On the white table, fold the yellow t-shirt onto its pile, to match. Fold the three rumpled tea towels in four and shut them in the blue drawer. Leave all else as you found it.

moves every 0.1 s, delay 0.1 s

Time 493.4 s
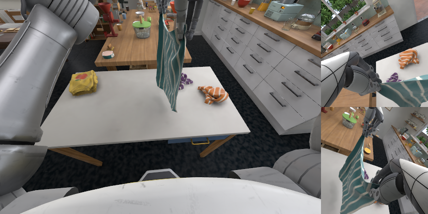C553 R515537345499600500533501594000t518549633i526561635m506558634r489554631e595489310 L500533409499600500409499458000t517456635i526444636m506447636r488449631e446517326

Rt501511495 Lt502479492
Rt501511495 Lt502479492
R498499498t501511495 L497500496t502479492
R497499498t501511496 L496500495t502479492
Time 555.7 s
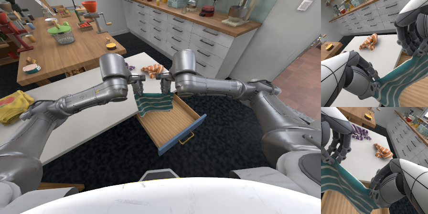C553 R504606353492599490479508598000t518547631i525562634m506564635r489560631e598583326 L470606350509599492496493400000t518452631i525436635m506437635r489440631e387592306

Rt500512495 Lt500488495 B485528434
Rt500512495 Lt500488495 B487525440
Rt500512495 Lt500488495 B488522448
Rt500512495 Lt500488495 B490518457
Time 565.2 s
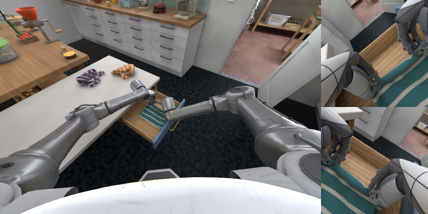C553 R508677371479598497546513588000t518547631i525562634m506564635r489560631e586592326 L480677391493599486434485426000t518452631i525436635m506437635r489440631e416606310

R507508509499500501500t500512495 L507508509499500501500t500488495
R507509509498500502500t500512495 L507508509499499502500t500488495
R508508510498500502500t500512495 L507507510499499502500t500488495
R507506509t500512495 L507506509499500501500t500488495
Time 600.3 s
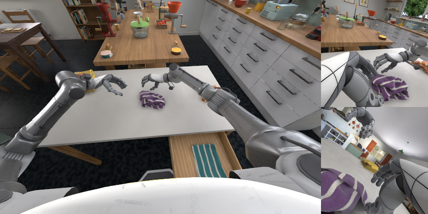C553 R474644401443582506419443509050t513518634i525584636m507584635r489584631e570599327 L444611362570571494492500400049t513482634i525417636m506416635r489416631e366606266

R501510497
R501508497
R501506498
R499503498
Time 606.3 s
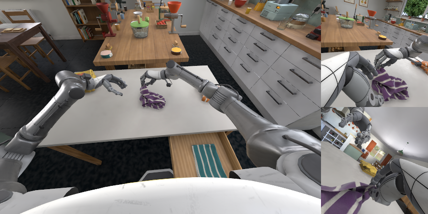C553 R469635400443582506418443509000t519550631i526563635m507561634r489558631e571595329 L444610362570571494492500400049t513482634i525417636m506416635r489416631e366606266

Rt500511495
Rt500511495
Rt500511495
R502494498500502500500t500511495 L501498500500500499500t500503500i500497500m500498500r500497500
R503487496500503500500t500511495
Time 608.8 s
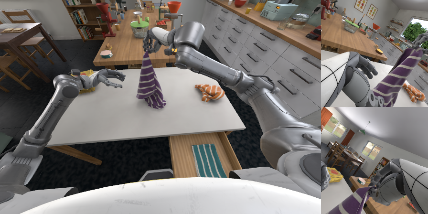C553 R484564385456582538444442559000t519550631i526563635m507561634r489558631e596579328 L444598367591541502502501400054t513484634i525414636m506414635r489413631e370614263

R508465492501509500500t500511495 L501493501500498494500
R508465492501509499500t500511495e495475509 L501493501501499494500
R507465493500510499500t500511495e495474509 L501493501501499494500
R507464493500511500500t500511495e490472510 L501492501500498494500
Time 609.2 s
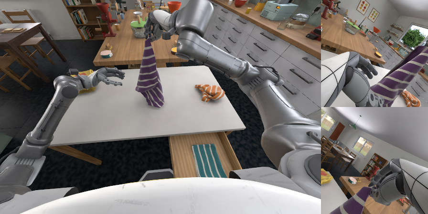C553 R488549383462582544453442566000t519550631i526563635m507561634r489558631e594569331 L445595368594533504504502400054t513484634i525414636m506414635r489413631e372616263

R506465493500511500500t500511495 L501492501500498494500
R506464493500511500500t500511495 L501492501500498494500
R506464493500511500500t500511495 L501492501500498494500
R506464493500512499500t500511495 L502493500500499493500
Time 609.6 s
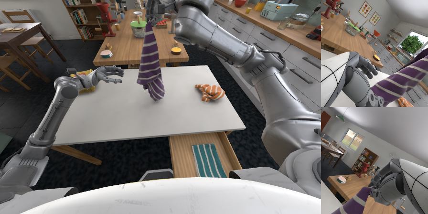C553 R490536381468581549463442573000t519550631i526563635m507561634r489558631e590560334 L445592369597525507507501400054t513484634i525414636m506414635r489413631e373617262

R506466493500511499500t500511495 L502493501500499494500
R505468494500510500500t500511495 L501493501500498495500
R504473495500509500500t500511495 L501494501501498495500
R503480496500507499500t500511495 L502495500500499496500
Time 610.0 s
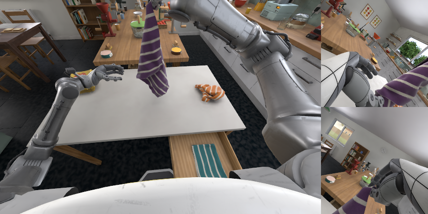C553 R493521379477582553476443578000t519550631i526563635m507561634r489558631e583545338 L445588370598516509509500400054t513484634i525414636m506414635r489413631e376620262

R502487497500504500500t500511495 L501497500500500498500
R502494498t500511495 L501498499
Rt500511495
Rt500511495
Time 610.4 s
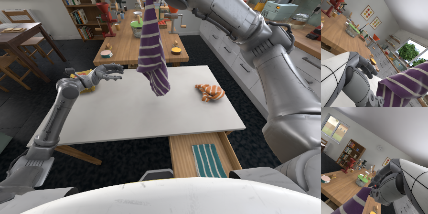C553 R493518379479582554479443579000t519550631i526563635m507561634r489558631e582543338 L445588370599514509509500400054t513484634i525414636m506414635r489413631e377621262

Rt500511495
Rt500511495
Rt500511495
Rt500511495 L502499499
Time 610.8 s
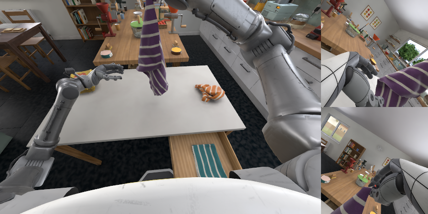C553 R493518379479582554479443579000t519550631i526563635m507561634r489558631e582543338 L445588370599514509509500400054t513484634i525414636m506414635r489413631e377621262

Rt500511495
Rt500511495
Rt500511495
Rt500511495
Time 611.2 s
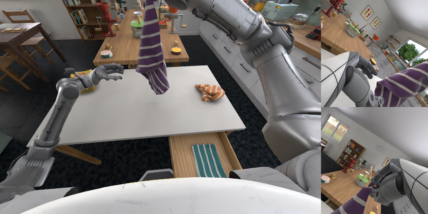C553 R493518379479582554479443579000t519550631i526563635m507561634r489558631e582543338 L445588370599514509509500400054t513484634i525414636m506414635r489413631e377621262

Rt500511495
Rt500511495
Rt500511495
Rt500511495
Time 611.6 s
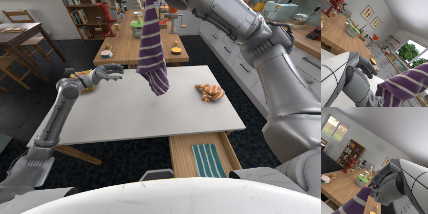C553 R493518379479582554478443579000t519550631i526563635m507561634r489558631e582543338 L445588370599514509509500400054t513484634i525414636m506414635r489413631e377621262

Rt500511495
Rt500511495
Rt500511495
Rt500511495
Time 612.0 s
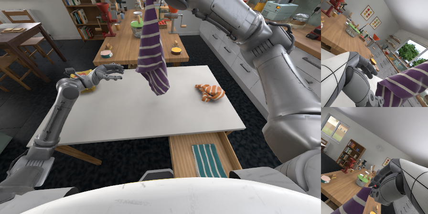C553 R493518379479582554478443579000t519550631i526563635m507561634r489558631e582543338 L445588370599514509509500400054t513484634i525414636m506414635r489413631e377621262

Rt500511495
Rt500511495
Rt500511495
Rt500511495
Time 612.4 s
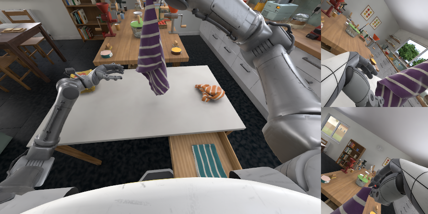C553 R493518379479582554478443579000t519550631i526563635m507561634r489558631e582543338 L445588370599514509509500400054t513484634i525414636m506414635r489413631e377621262

Rt500511495
Rt500511495
Rt500511495
Rt500511495
Rt500511495
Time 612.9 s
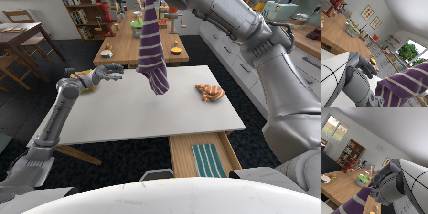C553 R493518379479582554478443579000t519550631i526563635m507561634r489558631e582543338 L445588370599514509509500400054t513484634i525414636m506414635r489413631e377621262

Rt500511495
Rt500511495
Rt500511495
Rt500511495
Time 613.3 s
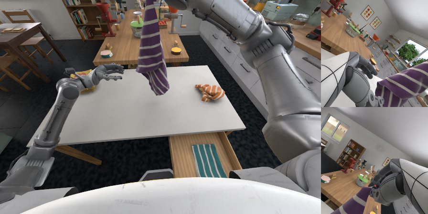C553 R493518379479582554478443579000t519550631i526563635m507561634r489558631e582543338 L445588370599514509509500400054t513484634i525414636m506414635r489413631e377621262

Rt500511495
Rt500511495
Rt500511495
Rt500511495
R501500499500500498500t500511495
R501499499500500495500t500511495
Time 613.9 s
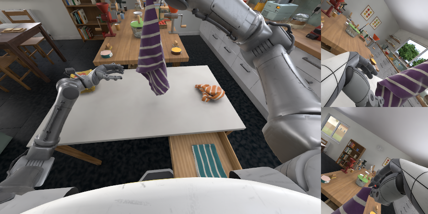C553 R493518379480582554478443579000t519550631i526563635m507561634r489558631e581542338 L445588370599514509509500400054t513484634i525414636m506414635r489413631e377621262

R501499499501501492500t500511495
R501499499501501489500t500511495
R500499500500500487500t500511495
R501498500500500486500t500511495e496482499
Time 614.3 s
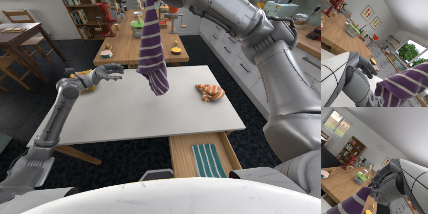C553 R493518379489583555473445579000t519550631i526563635m507561634r489558631e580539338 L445588370599514509509500400054t513484634i525414636m506414635r489413631e377621262

R501498499500501486500t500511495
R501499499500501487500t500511495
R500499499500500487500t500511495
R501499500500500486500t500511495
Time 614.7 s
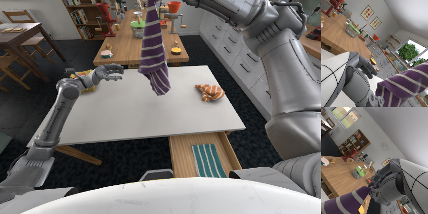C553 R494519379509584554462453579000t519550631i526563635m507561634r489558631e577530338 L445588370599514509509500400054t513484634i525414636m506414635r489413631e377621262

R501499500500501486500t500511495
R501499499501501487500t500511495e494482497
R501499500501500487500t500511495e498476494
R501499500500500487500t500511495e497477494
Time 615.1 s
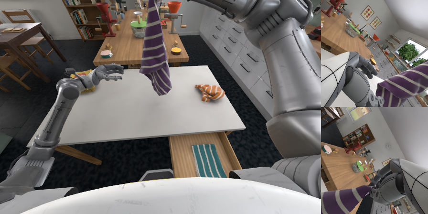C553 R494519380524580554454460579000t519550631i526563635m507561634r489558631e574524337 L445588370599514509509500400054t513484634i525414636m506414635r489413631e377621262

R501500499500501486500t500511496e494480495
R501500499500501486500t500511496e494479494
R501500500500500487500t500511495e495479493
R501500500500500487500t500511495e494482494
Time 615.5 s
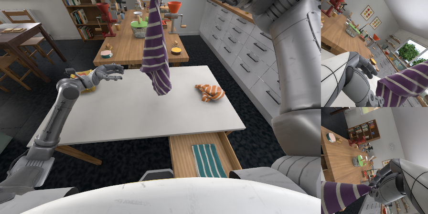C553 R495519380543572554447471580000t519550632i526563635m507561634r489558631e572512333 L445588370599514509509500400054t513484634i525414636m506414635r489413631e377621262

R502500500500500487500t500511495i497488496e492481493
R502500499500501487500t500511495e492481493
R501500499501501487500t500511496e491483494
R501500499500500487500t500511495e490482493
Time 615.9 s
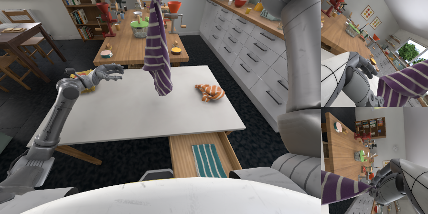C553 R496519381557562554443482580000t519550632i525563636m507561634r489558631e568504330 L445588370599514509509500400054t513484634i525414636m506414635r489413631e377621262

R501500500500500486500t500511495e490483492
R502500500500500486500t500512495m500498499e489486493
R501501500500500487500t500512495e488485492
R502500500500501487500t500512495e488485492
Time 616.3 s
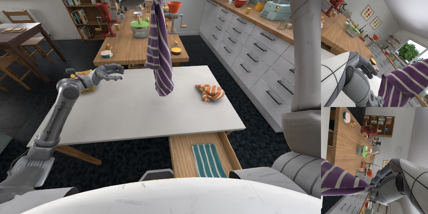C553 R496519382569549554441495581000t519550632i525563636m507561634r489558631e564496326 L446588370599514509509500400054t513484634i525414636m506414635r489413631e377621262

R502500499500501487500t500512495
R502501499500500488500t500511495
R502501500501500490500t500511495e491496498
R502500500501500493500t500512495i498487495
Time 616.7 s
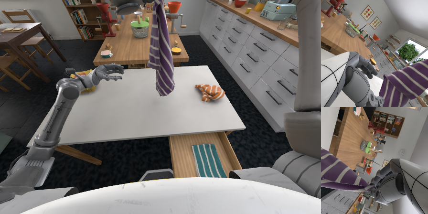C553 R497519382577535553442505581000t519550632i525563636m507561634r489558631e560492325 L446588370599514509509500400054t513484634i525414636m506414635r489413631e377621262

R502499499500500496500t500512495e494494497
R501499498500500498500t500512495
Rt500512495
Rt500512495
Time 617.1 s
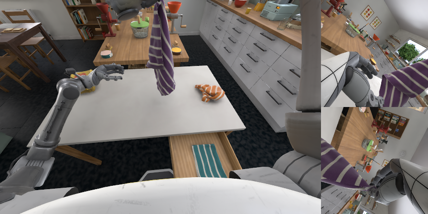C553 R497519382579530553442508581000t519550632i525563636m507561634r489558631e559491324 L446588370599514509509500400054t513484634i525414636m506414635r489413631e377621262

Rt500512495
Rt500512495
Rt500512495
Rt500512495
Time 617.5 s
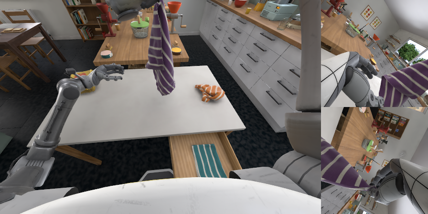C553 R497519382579530553442508581000t519550632i525563636m507561634r489558631e559491323 L446588370599514509509500400054t513484634i525414636m506414635r489413631e377621262

Rt500512495
Rt500512495
Rt500512495
Rt500512495
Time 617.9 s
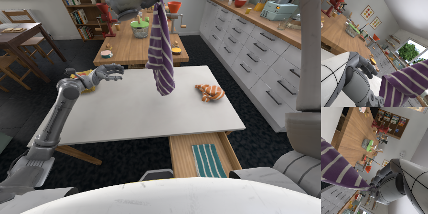C553 R497519382579530553442508581000t519550632i525563636m507561634r489558631e559491323 L446588370599514509509500400054t513484634i525414636m506414635r489413631e377621262

Rt500512495
Rt500512495
Rt500512495
Rt500512495
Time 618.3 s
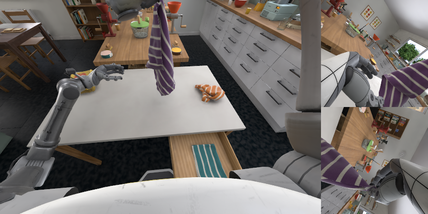C553 R497519382579530553442508581000t519550632i525563636m507561634r489558631e559491323 L446588370599514509509500400054t513484634i525414636m506414635r489413631e377621262

Rt500512495
Rt500512495
Rt500512495r500499500
Rt500512495
Rt500512495
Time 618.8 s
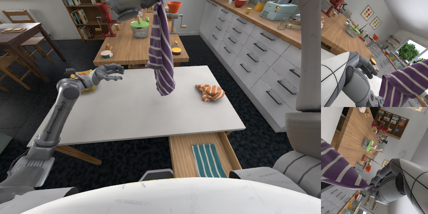C553 R497519382579530553442508581000t519550632i525563636m507561634r489557631e559491323 L446588370599514509509500400054t513484634i525414636m506414635r489413631e377621262

Rt500512495
Rt500512495
Rt500512495
Rt500512495
Rt500512495 Le495496501
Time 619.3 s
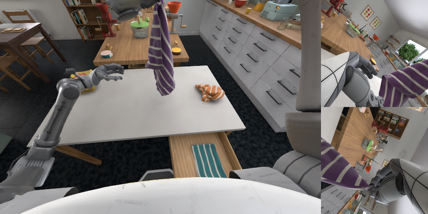C553 R497519382579530553442508581000t519550632i525563636m507561634r489557631e559491323 L446588370599514509509500400054t513484634i525414636m506414635r489413631e377621262

Rt500512495 L502498499e479480500
Rt500512495 Le466464499
Rt500512495 L501499499e463456500
Rt500512495 Le467454502
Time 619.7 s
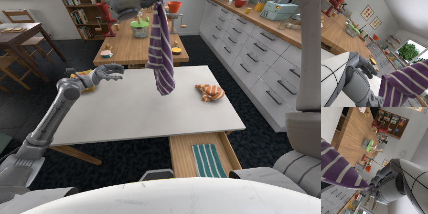C553 R497519382579530553442508581000t519550632i525563636m507561634r489557631e559491323 L446588370599514509509500400054t513485634i525414636m506414635r489413631e369613262

Rt501512495 Le472454504
Rt501512495 Le477455506
Rt500512495 Le482459507
Rt500512495 Le487465507
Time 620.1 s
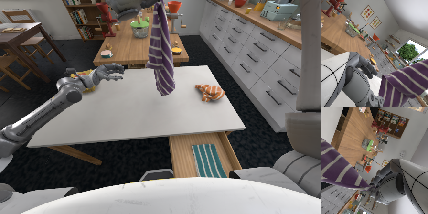C553 R497519382579530553442508581000t519550632i525563636m507561634r489557631e559491323 L446588370599514509509500400054t513485634i525414636m506414635r489413631e357594263

Rt500512495 Le491472506
Rt501512495 Le495480506
Rt501512495 Le497486505
Rt501512495
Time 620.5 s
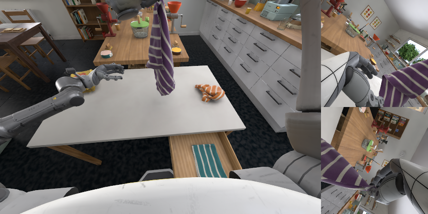C553 R497519382579530553442508581000t519550632i525563636m507561634r489557631e559491323 L446588370599514509509500400054t513485634i525414636m506414635r489413631e352581265

Rt500512495 Le500494504
Rt500512495
Rt501512495
Rt501512495
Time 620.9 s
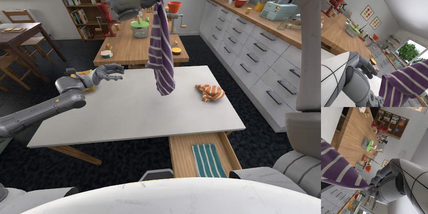C553 R497519382579530553442508581000t519550632i525563636m507561634r489557631e559491323 L446588370599514509509500400054t513485634i525414636m506414635r489413631e352580265

R502499499500501500500t501512495 L503499496500498499500t500498500i500501500r500503500e502509500
R501499499500503500500t501512495e493497497 L504498492500495499500t501492499i500504499m500502499e505522493
R500499500500504500500t501512495e488493495 L506498486501492499500t500498500i500501500m500502500r500501500e509537485
R499499500500506500500t501512495e485493495 L506497484501489498500t500495500i500503500m500502500r500501500e515550479
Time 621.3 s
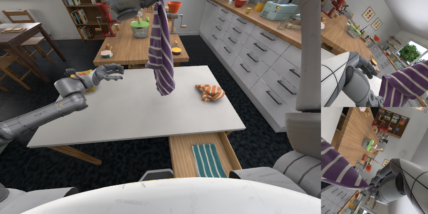C553 R497519382580530552444509582000t519550632i525563636m507561634r489557631e558490323 L446588369598514513513500401051t513482634i525415635m506414635r489415632e353584263

R499498500500507500500t501512495 L507496482501488498500t500502500i500500501e522556478
R500499500500507500500t501512495e483496497 L509496482501487498500t500502500e527556480
R500499501500507501500t501512495e483494495 L509496484501486498500i500499500e530550483
R500499501500507501500t501512495e483495495 L510496484501486498500e531544487
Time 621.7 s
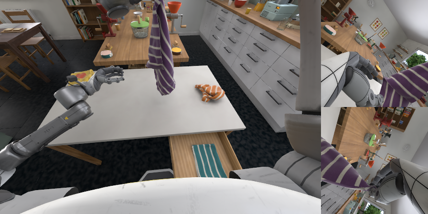C553 R497519383585530543452509587000t519550632i525563636m507561634r489557631e552487321 L448587363595512530530501405048t513481634i525417636m506416635r489416632e361605254

R499499501500507500500t501512495e482497496 L511496484502486498500e534542490
R499499501500507500500t501512495e482498496 L511496485502486498500
R500499501500507500500t501512495e483498496 L511496487501486498500
R500499501500506500500t501512495e483498496 L512497488501486498500
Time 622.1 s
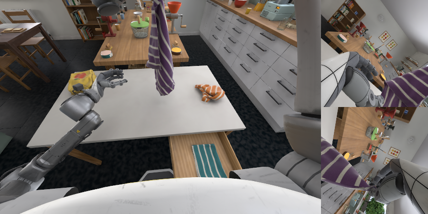C553 R496519383589531534462509592000t519550632i525563636m507561634r489557631e545485319 L452585358587509549549501413049t513482634i525416636m506416635r489416632e375623249

R500499501501507500500t501512495e483499496 L513497489501486498500
R500499501501507500500t501512495e482500496 L514497489501487499500
R500499501500507500500t501512495e482501496 L514497491501487499500
R499499501500507500500t501512495e483502496 L514497493501486498500
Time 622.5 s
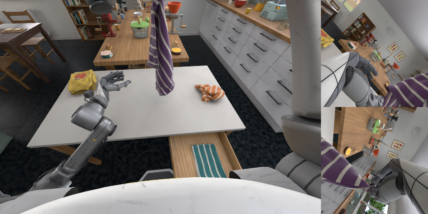C553 R495519384593530523473509596000t519550632i525563636m507561634r489557631e536484316 L456584354574506567568501426049t513482634i525416636m506416635r489416632e397639248

R499499501500507500500t501512495e483502496 L514497495501486498500
R500499500500506500500t501512495e483502496 L515497496501487499500
R500499500500506500500t501512495e484502496 L515497497501487499500
R500499500500506501500t501512495 L515497498501486499500e541507509
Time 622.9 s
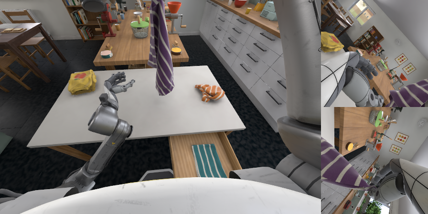C553 R495519384594530513483509598000t519550632i525563636m507561634r489557631e528484314 L461583352559504581581500441049t513482634i525416636m506416635r489416632e418646250

R500499500501505501500t501512495e486503497 L516497499501486500500e531502515
R501500501501504500500t501512495e486502495 L517498500501487500500e522499521
R500499500500504500500t501512495e485503496 L517498500500487500500e519496525
R500498500500505500500t501512495e486504497 L518497500500487500500e519494527
